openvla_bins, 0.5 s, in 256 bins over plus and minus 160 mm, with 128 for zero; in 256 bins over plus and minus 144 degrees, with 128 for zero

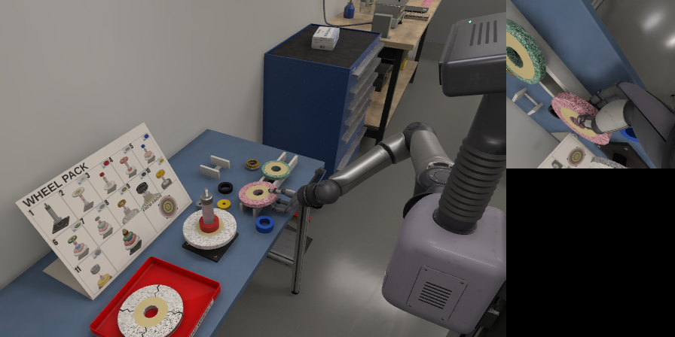R 59 80 1169, -88 -32 35, -5 79 61, 8, tips 13 31 104, 17 52 105, 3 52 105, -10 51 102. Base. Camera 806, 0 -81 -59

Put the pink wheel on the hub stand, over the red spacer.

117 83 82 128 126 128 0 128 129 128 128 128 128 128 128 128 128 130 128 128 128 128
